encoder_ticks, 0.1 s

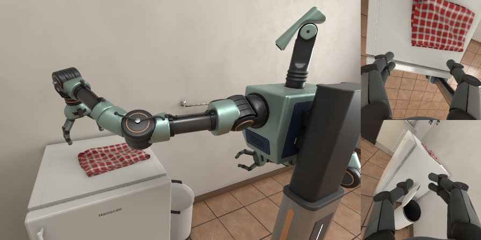R joints -38 5 120 90 -68 -52, 278 -32 845, 32 94 -12, 70 -15 70, 30, tips 0 -24 145, 12 23 147, -12 23 146. L joints 36 78 60 74 -108 77, 416 702 1073, 20 -12 -97, 23 -96 17, 109, tips 0 63 146, 12 -63 147, -12 -63 147. Torso joints 670. Camera -395 687 1419, 83 -43 -35, -44 -90 4
1611,2102,3408,3074,1272,1456,30,0,-24,145,12,23,147,-12,23,146,2456,2932,2733,2888,817,2922,109,0,63,146,12,-63,147,-12,-63,147,670

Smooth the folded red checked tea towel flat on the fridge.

done
